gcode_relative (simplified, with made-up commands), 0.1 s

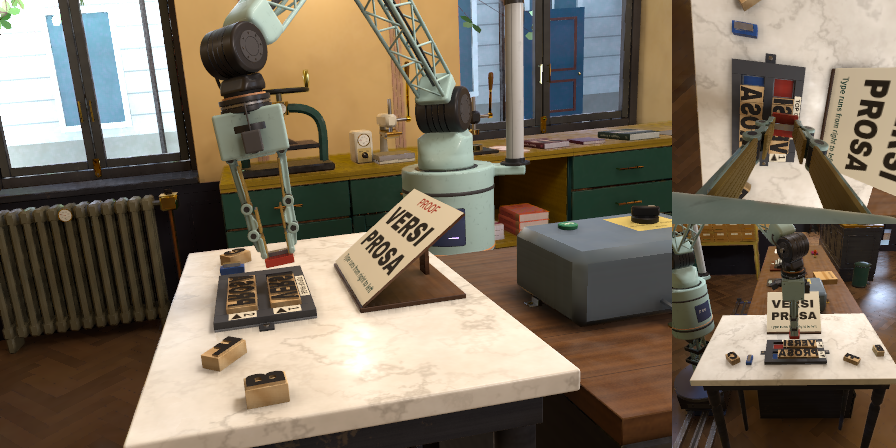R 897 -225 106, -3 10 -99, -39 91 10, 36. Base. Camera 1795 174 356, -93 -29 -23, -28 96 -8

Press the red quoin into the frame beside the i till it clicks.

G91 G1 X-18.0 Y-8.9 Z-5.6 A0.6 B0.3 C0.8 S30.6
